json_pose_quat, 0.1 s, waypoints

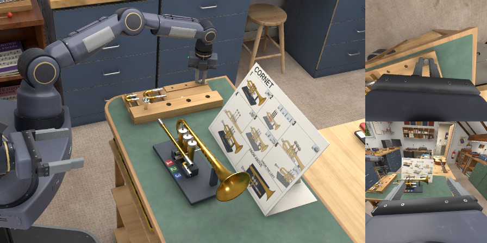R 292 -262 399, 86 48 -15, 50 -86 13, 110. L 578 553 30, -1 0 -100, 100 4 -1, 16. Base. Camera 541 -982 1130, -1 76 -65, 99 7 7
{"right": {"position": [0.292, -0.262, 0.399], "rotation": [0.123, -0.718, -0.240, -0.641], "gripper": 0.110}, "left": {"position": [0.578, 0.553, 0.030], "rotation": [0.001, -0.693, -0.721, 0.002], "gripper": 0.016}, "base": [0.000, 0.000, 0.000]}

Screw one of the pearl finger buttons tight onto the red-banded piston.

{"right": {"rotation": [0.123, -0.718, -0.239, -0.642]}, "left": {"position": [0.577, 0.546, 0.085], "rotation": [0.000, -0.694, -0.720, 0.001], "gripper": 0.008}}
